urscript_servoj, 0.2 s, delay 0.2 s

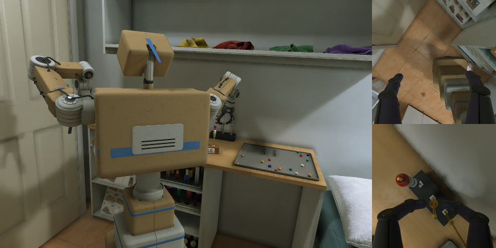R joints -50 132 -2 50 -20 51 -155, 474 -660 99, 30 1 -95, 4 -100 0, 26, tips 0 -22 130, 0 21 130. L joints 122 26 -105 98 -84 25 -110, 409 216 137, 0 0 -100, 0 -100 0, 126, tips 0 75 146, 0 -74 147. Torso joints 387. Base. Camera -936 276 521, 88 -41 -25, -41 -91 5
servoj([-0.8756, 2.3011, -0.0295, 0.8714, -0.3426, 0.8972, -2.6969]) # right
rq_move(202) # right
set_thumb([0.000, -0.022, 0.130]) # right
set_index([0.000, 0.021, 0.130]) # right
servoj([2.1299, 0.4471, -1.8389, 1.7091, -1.4667, 0.4343, -1.9171]) # left
rq_move(0) # left
set_thumb([0.000, 0.075, 0.146]) # left
set_index([0.000, -0.074, 0.147]) # left
set_torso([0.387])
set_base([0.000, 0.000, 0.0000])

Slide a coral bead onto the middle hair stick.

servoj([-0.8221, 2.3249, -0.0673, 0.8614, -0.3597, 0.9464, -2.6993]) # right
set_index([0.000, 0.022, 0.130]) # right
